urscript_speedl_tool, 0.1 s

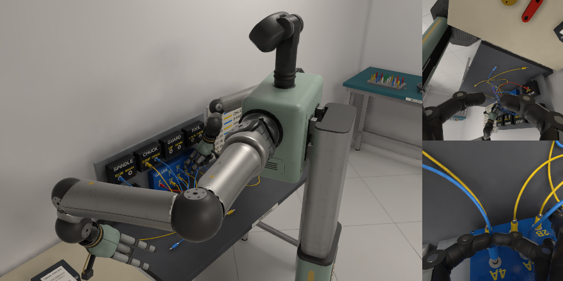R -69 973 1558, -29 96 4, -68 -18 -72, 0, tips 0 -10 130, 23 78 145, 0 6 132, -23 79 144. L -265 748 774, 19 83 53, -94 1 34, 17, tips 0 18 129, 23 -103 129, 0 -16 131, -23 -103 129. Base. Camera 1077, -1 47 88, 100 2 0

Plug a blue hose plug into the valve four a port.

speedl(in_tool([-0.021, -0.001, 0.001, 0.00, 0.00, 0.00]), a=5) # right
rq_move(255) # right
set_thumb([0.000, 0.000, 0.000]) # right
set_index([0.000, 0.000, 0.000]) # right
set_middle([0.000, 0.000, 0.000]) # right
set_ring([0.000, 0.000, 0.000]) # right
speedl(in_tool([0.000, 0.000, 0.000, 0.00, 0.00, 0.00]), a=5) # left
rq_move(221) # left
set_thumb([0.000, 0.000, 0.000]) # left
set_index([0.000, 0.000, 0.000]) # left
set_middle([0.000, 0.000, 0.000]) # left
set_ring([0.000, 0.000, 0.000]) # left
set_base([0.000, 0.000, 0.00])
